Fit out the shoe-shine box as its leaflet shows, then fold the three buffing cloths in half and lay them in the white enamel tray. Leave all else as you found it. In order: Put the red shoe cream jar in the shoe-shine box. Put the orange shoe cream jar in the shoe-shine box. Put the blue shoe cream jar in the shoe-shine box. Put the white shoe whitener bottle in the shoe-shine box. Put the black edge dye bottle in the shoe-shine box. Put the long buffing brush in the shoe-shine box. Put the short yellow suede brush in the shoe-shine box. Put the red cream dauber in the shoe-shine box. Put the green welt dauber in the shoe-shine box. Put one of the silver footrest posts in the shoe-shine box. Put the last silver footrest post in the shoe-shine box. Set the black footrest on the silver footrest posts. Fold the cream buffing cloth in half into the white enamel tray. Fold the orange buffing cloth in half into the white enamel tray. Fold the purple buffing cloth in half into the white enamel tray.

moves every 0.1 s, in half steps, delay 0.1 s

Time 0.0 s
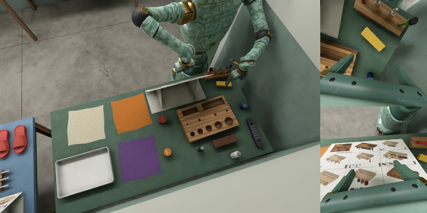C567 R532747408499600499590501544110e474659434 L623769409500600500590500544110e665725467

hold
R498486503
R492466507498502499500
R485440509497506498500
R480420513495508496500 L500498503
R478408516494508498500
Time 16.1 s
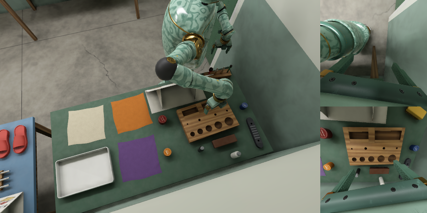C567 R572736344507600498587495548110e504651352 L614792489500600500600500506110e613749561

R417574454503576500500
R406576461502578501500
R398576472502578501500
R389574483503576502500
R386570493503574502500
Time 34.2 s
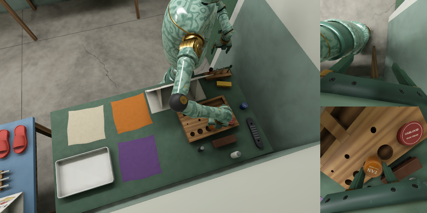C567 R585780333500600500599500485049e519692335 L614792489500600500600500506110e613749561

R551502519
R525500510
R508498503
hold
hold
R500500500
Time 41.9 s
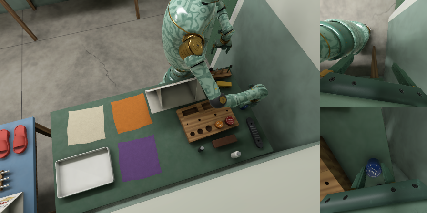C567 R646794373500600500597500522041e577726353 L614792489500600500600500506110e613749561

hold
R497498500500500500492
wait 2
R500500500
R500498500
R500482500
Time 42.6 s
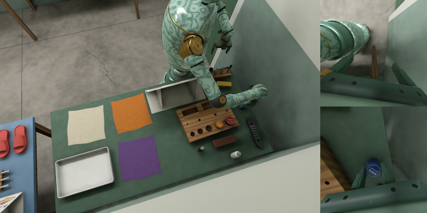C567 R646794373500600500597500522041e577726353 L614792489500600500600500506110e613749561

R500460500
R500432500
R497416498
R477428487500504500500e481470473
R451454475500506500500e453482466
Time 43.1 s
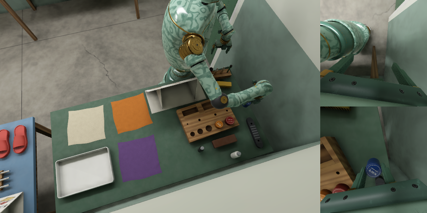C567 R645779372500600500598500522041e577720350 L614792489500600500600500506110e613749561

R427478464502510501500e432490460
R416490458502512501500
R410498456500512503500
R410496456499512502500
R410496456500512500500
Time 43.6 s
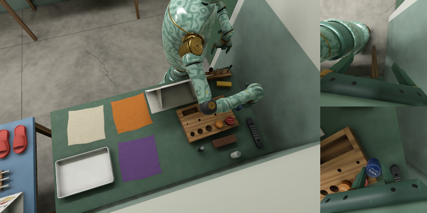C567 R626775362500600500599500513041e560716340 L614792489500600500600500506110e613749561

R409496458502512501500
R410498456502512501500
R411498455500512500500
R413498453500512500500
R414498451502512501500
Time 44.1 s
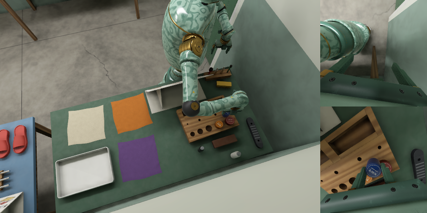C567 R603774350501600500600499502041e536707334 L614792489500600500600500506110e613749561

R419498445502514501500
R424500439499514502500
R429506438499514502500
R434514442500514500500
R452522458500510500500
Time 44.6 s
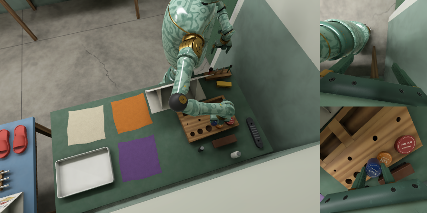C567 R583775335500600500600500491041e519691335 L614792489500600500600500506110e613749561

R475528476
R492524491
hold
hold
hold
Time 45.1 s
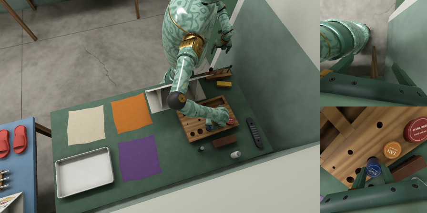C567 R579780330500600500599500488041e516689335 L614792489500600500600500506110e613749561

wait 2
R500502500
R499508502
R499512502
R497512500
R498510499
